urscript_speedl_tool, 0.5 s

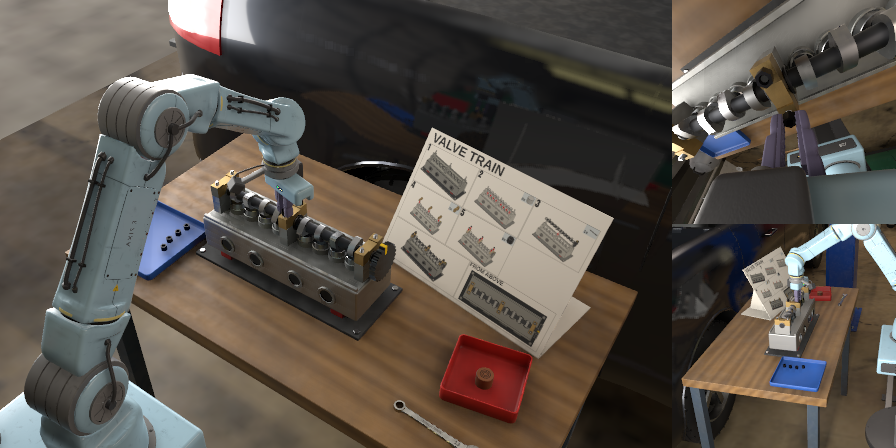R -107 835 1053, 0 100 0, 64 0 -77, 12. Base. Camera 1030, 0 64 77, 100 0 0

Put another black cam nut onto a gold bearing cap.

speedl(in_tool([0.011, 0.006, 0.000, 0.01, 0.00, 2.06]), a=5)
rq_move(255)
set_base([0.000, 0.000, 0.000])
